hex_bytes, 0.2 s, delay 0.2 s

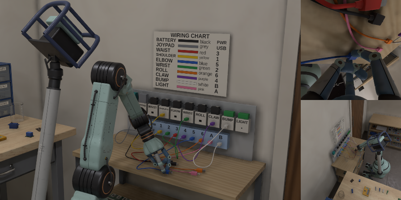R 71 641 1465, 46 85 -24, 76 -52 -39, 20, tips 0 28 100, 13 2 142, -13 3 142. Base. Camera 652, 0 22 98, 100 -1 0

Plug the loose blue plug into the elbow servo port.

84A8706FC7FF840797F59800800800800800800800800800800800800
